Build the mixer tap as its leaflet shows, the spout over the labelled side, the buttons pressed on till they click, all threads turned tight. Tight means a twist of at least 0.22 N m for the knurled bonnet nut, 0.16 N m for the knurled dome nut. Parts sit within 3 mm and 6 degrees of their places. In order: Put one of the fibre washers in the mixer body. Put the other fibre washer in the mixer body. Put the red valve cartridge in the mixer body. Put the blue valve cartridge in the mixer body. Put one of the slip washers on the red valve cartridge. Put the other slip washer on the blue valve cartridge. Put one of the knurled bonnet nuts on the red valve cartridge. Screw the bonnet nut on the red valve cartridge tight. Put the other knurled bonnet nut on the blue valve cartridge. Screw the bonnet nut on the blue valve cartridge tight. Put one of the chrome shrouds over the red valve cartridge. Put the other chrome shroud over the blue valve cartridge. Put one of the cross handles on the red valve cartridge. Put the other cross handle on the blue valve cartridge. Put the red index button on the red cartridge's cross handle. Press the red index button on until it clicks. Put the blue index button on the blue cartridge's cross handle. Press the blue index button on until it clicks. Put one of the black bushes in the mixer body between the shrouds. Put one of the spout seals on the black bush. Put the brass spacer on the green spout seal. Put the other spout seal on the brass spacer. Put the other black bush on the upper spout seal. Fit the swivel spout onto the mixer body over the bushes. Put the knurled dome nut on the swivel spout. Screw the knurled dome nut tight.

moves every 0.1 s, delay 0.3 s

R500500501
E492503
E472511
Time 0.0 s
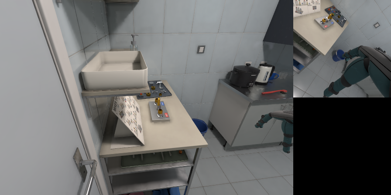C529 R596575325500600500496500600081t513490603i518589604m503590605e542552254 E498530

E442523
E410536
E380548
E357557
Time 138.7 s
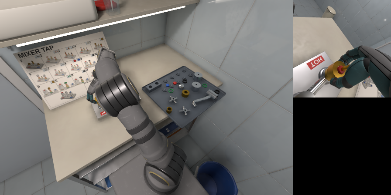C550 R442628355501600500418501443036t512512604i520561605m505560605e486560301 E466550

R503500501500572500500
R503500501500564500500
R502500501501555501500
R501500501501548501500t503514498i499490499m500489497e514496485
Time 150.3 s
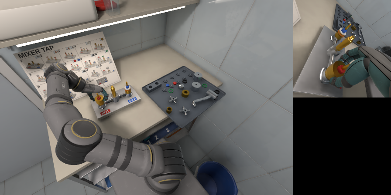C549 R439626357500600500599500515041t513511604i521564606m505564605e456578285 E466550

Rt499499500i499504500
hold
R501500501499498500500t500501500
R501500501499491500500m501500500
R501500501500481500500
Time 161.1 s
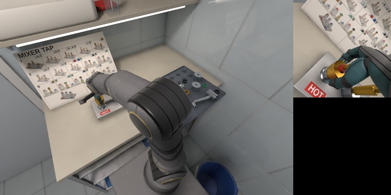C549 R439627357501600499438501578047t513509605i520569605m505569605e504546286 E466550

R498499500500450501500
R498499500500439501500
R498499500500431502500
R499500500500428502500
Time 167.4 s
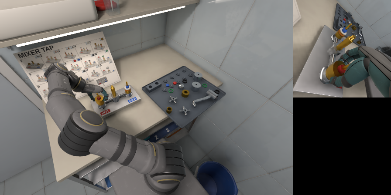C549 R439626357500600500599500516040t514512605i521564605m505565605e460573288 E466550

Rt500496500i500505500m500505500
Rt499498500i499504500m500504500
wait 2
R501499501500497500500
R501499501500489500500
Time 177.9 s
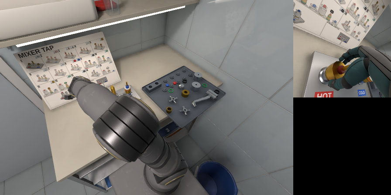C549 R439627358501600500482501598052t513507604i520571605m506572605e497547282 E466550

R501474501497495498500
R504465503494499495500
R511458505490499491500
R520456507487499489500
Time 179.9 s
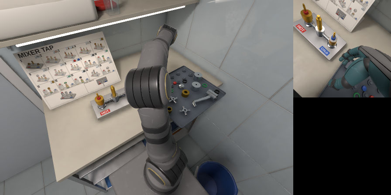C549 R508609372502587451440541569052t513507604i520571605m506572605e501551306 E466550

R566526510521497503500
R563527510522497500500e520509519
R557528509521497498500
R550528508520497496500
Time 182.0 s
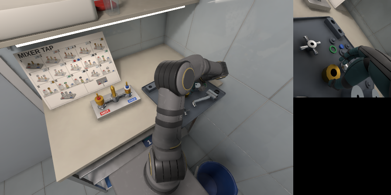C549 R554634381501600500432500573052t513507604i520571605m506572605e516558319 E466550

R500506499500500501500
R500511499
R500515499
R500515500
R500513500
R500508501
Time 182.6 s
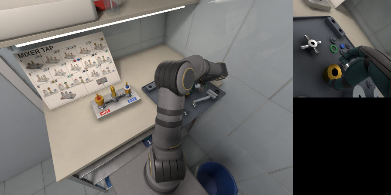C549 R554636380500600500432499573052t513507604i520571605m506572605e517559321 E466550

hold
hold
hold
Rt499503500i500497500m500497500
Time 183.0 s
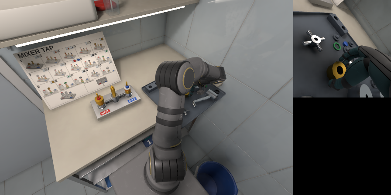C549 R554640380500600500432499573052t513507604i520571605m506572605e517560322 E466550

Rt499506500i500494500m500495500
Rm500495500
Rt500505500i500495500m500495500
Rt500499500i500495500m500495500
Ri500495500m500495500
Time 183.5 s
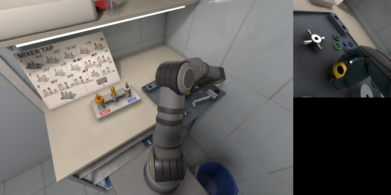C549 R554640380500600500432500573043t512511604i520566605m506568605e517560322 E466550

Ri500501500m500495500
Rm500494500
Rt501502500i500500501m500499500
Rt501508500i500496500m500498499
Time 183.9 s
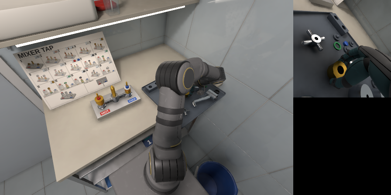C549 R554640380500600500432500573040t512510604i520563605m506563606e517560322 E466550

Rt501513499i499493499m500497498
hold
R499499500i499494499m500494498
R498495500500498500500
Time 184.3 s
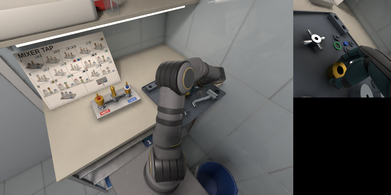C549 R554640380500600500432500573038t513512605i520562605m506562605e517560322 E466550

R496489500500496500500t500510499
R489481500500492500500
R482475499500488500500
R471470499500484500500t500512498i500495499e489490488
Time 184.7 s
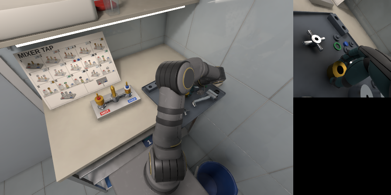C549 R554639380500600500431500572037t513512605i520562605m506562605e517560321 E466550

R462468498500480500500t500513498i500494499m499493499
R454468498499478500500t500515498
R450469498500476500500i499493499m499492498
R447470498500476500500
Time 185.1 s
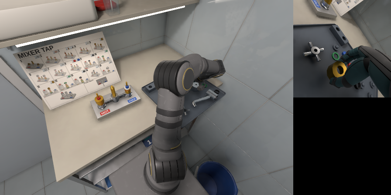C549 R546631380500600500420500560037t512512605i520561605m506562605e514556318 E466550

R446472498500476500500
R445474497499476500500
R445475497499476500500
R445476497500476500500
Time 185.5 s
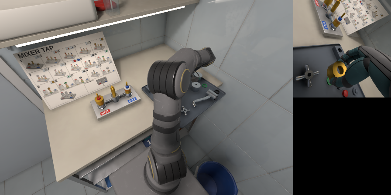C549 R529621379500600500407500536036t512513605i520561605m505561605e511553312 E466550

R444478498500475501500
R444480498500475501500
R445481498500476500500
R445482498500476500500
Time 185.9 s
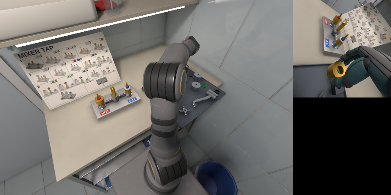C549 R511613378500600500400500509036t512513605i520561605m505561605e508551308 E466550

R446484497500476500500e483507507
R447487497499476501500
R450490497500476501500
R455493498500478500500
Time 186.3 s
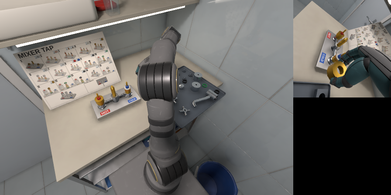C549 R492607378501600500402501481036t512513605i520561605m505561605e504552310 E466550

R461498499500480500500
R471503499500484500500
R480507499500487501500
R489510499500492501500
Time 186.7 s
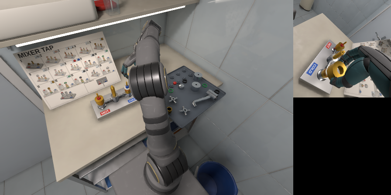C549 R477604377501600500410501457036t512513605i520561605m505561605e498556313 E466550

R495511500
R499508500500498500500
hold
hold
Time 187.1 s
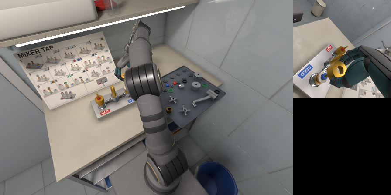C549 R472607377500600500416500446036t512513605i520561605m505561605e496558316 E466550

R500500501
R500500501
hold
R500501500
R501503501
R501508501
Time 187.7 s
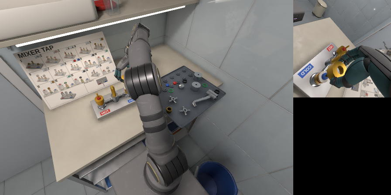C549 R472608377500600500416500446036t512513605i520561605m505561605e496558316 E466550

R501513501t499514498m501493498
R500518500
R500520500
R500521500
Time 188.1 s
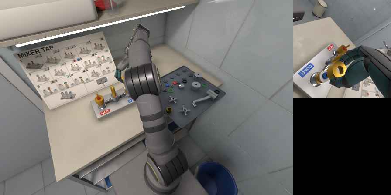C549 R472611377500600500416500446036t512513605i520561605m505561605e496559316 E466550

R500521500
R500520500
R500520500t502515498
R501518500
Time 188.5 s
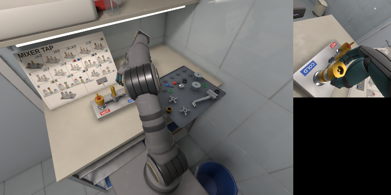C549 R472618377500600500416500446036t511512605i520561605m506561605e495559317 E466550

R501515500
R500510500
R500505500
hold
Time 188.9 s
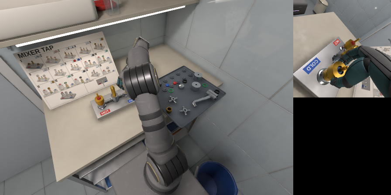C549 R472624377500600500416500446036t511512605i520561605m506561605e494560318 E466550

hold
R500500501500508500500t502517497m499492498
R500500501500518500500i499493499e500492490
R500500502500537500500m499491497
R500500502500554500500i499492498
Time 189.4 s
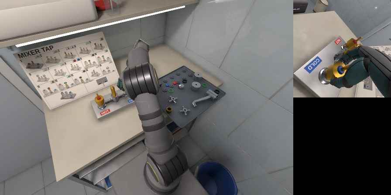C549 R472625377500600500416500446036t511512605i520561605m506561605e494560318 E466550

R500500502500566500500
R501500501500571501500
R501500501500573501500
R502501501500571500500
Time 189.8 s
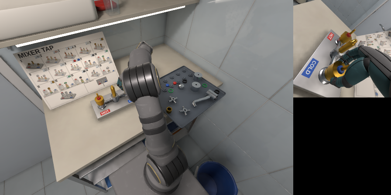C549 R472625377501600500401501486036t512513605i520561605m505561605e497553308 E466550

R502500501500561500500
R501500501501550500500
R501500501501541500500
R501500501501538500500
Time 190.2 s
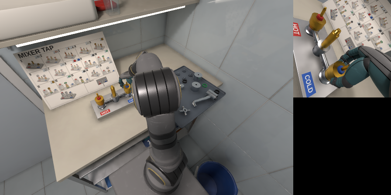C549 R472625378501600499422501562036t511513604i520562605m505562605e506546292 E466550

R500500501501537500500
R500500501501537500500
R500500501501538499500
R501500501501542499500
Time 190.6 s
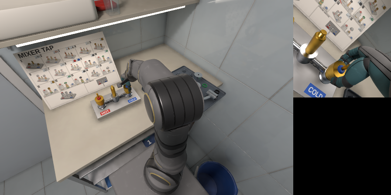C549 R472625378500600499461501592036t512514604i520562605m505562605e510545288 E466550

R501500502500552498500
R502500502500562498500e452510507
R502500501501570498500
R501499501501573498500
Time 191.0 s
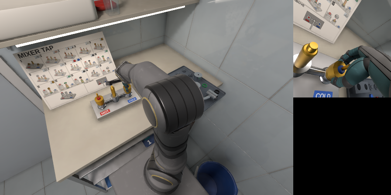C549 R472626377499600499504501600036t511514604i520562605m505562605e506546288 E466550

R501499500501573498500
R501500500500571499500
R500500499500564499500
R500500500499555499500
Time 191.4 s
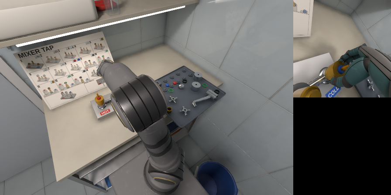C549 R473625378499600500573500569036t512513604i520561605m505561605e486552293 E466550

R500500500499546499500t503517497
R500500500499536500500
R500500500500522500500
hold
